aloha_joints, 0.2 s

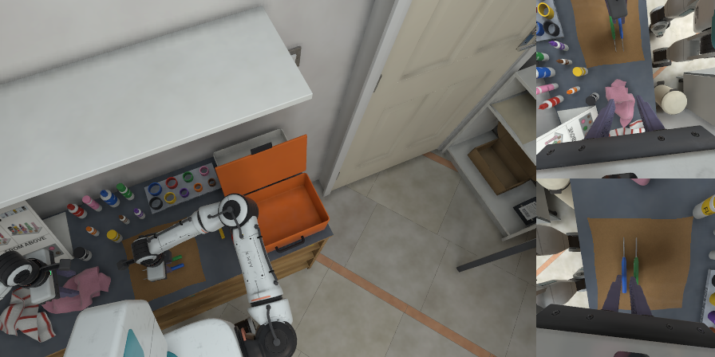R joints 97 8 -113 98 93 -66 8, 394 13 52, 1 2 -100, 98 -18 1, 18. L joints 112 57 -101 114 104 -92 -34, 407 253 218, 0 0 -100, -100 0 0, 50. Torso joints 353. Base. Camera 63 -234 1281, 38 -15 -91, -38 -93 -1
[1.951, 0.997, -1.768, 1.988, 1.811, -1.603, -0.599, 0.39, 1.685, 0.144, -1.972, 1.708, 1.624, -1.159, 0.142, 0.14, 0.353, 0.000, 0.000, 0.000]

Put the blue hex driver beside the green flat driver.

[1.951, 0.996, -1.768, 1.988, 1.811, -1.603, -0.598, 0.39, 1.701, 0.200, -1.978, 1.753, 1.612, -1.144, 0.289, 0.18, 0.353, 0.000, 0.000, 0.000]
